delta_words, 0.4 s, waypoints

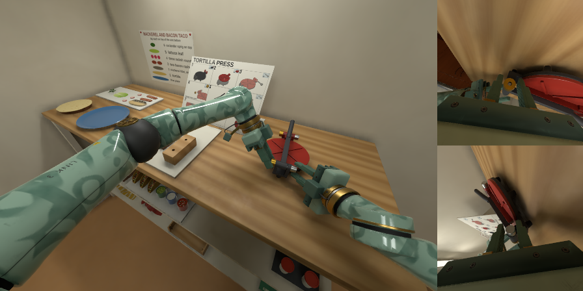R 239 349 303, -20 33 92, -18 91 -37, 25. L 164 348 341, 50 77 -40, 43 18 88, 30. Base. Head 11 40. Camera 404, 0 64 77, 100 0 0

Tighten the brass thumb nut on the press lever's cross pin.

R away 2 tipnear 12 tipleft 6 close 22 L left 1 down 1 tipaway 12 tipright 6 close 29 E499500
